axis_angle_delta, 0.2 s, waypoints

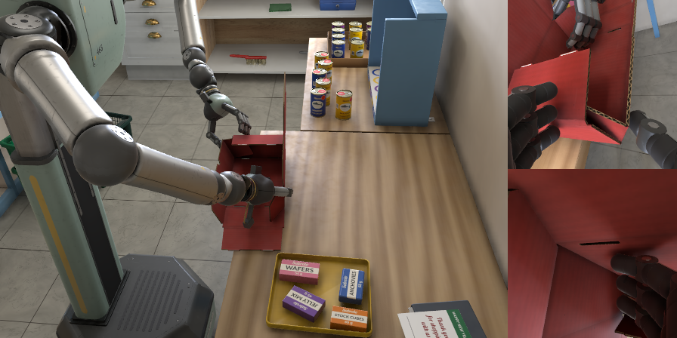R 536 -77 837, 37 73 -57, -92 34 -17, 49, tips 0 -37 145, 23 25 143, 0 30 147, -23 30 147. L 392 115 877, 49 -72 -48, -81 -19 -55, 65, tips 0 42 145, 23 -40 147, 0 -41 147, -23 -38 147. Base. Camera 647 -1095 1642, -13 80 -58, 99 12 -5

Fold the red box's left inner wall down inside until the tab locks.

right position: 0.0 -0.4 -1.7; rotation: -0.78 0.34 -0.52 1.0; gripper: 4.7; thumb: 0.0 0.2 -0.1; index: 0.0 0.5 0.3; middle: 0.0 0.0 0.0; ring: 0.0 0.0 0.0
left position: 1.6 0.0 -0.1; rotation: -0.22 0.26 -0.94 0.6; gripper: 6.4; thumb: 0.0 0.0 0.0; index: 0.0 0.0 0.0; middle: 0.0 0.0 0.0; ring: 0.0 0.0 0.0
base: 0.0 0.0 0.0
